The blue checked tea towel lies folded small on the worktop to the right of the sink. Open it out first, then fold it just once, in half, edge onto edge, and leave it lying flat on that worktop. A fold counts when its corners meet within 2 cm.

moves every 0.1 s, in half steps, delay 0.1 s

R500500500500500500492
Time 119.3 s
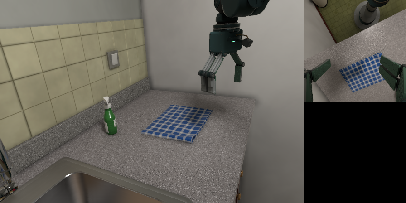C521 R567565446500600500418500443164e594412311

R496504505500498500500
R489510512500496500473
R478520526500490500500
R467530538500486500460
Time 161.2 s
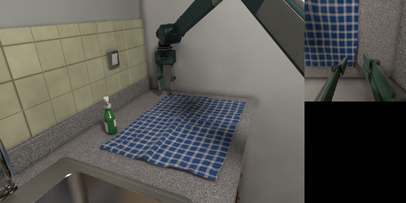C521 R517594556500600498413501550058e562470411

R504512514
R503504505503502501503
R500500500
R500500500502500499500
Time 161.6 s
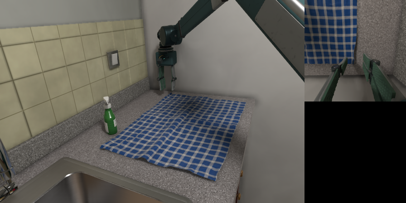C521 R517595558500600499414500550058e562471412

hold
hold
hold
hold
R504510502500500500489
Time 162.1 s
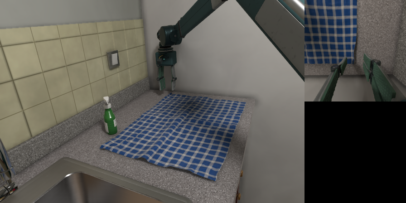C521 R517595558500600500414500550061e562471412

R508524502500500500479
R509534503
R508538502
R506534501
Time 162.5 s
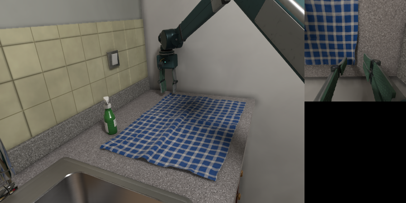C521 R519602558500600500414500550049e562473414

R502526499500500500460
R499514498500498500460
R498506501500496500500
hold
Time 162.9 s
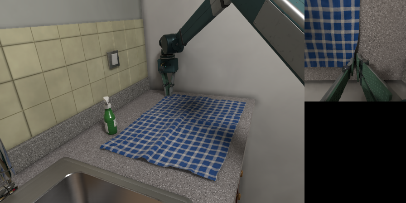C521 R519606558500600500413500549002e562474415

hold
hold
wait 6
R505490497
R508480495
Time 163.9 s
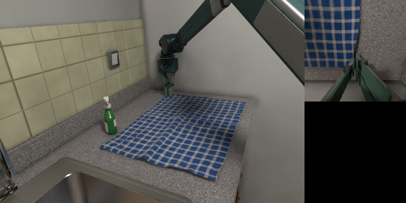C521 R519606558500600500413500549002e562474415

R513468491
R518462491
R518464491
R511476495
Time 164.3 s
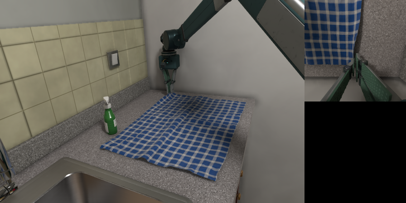C521 R523598556500600500413500549002e565468411

R505488497
hold
hold
hold
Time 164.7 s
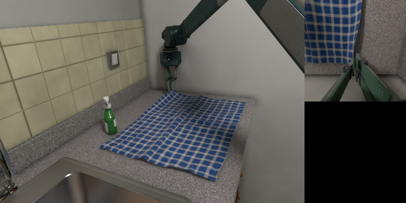C521 R524596556500600500413500549002e565468410

hold
R502500499
R508492495
R520480490
R535464480
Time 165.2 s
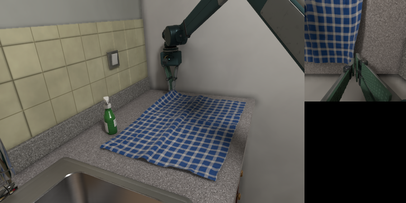C521 R526594555500600500413500549002e566465409

R547452473
R557442466
R562438463
R565434461
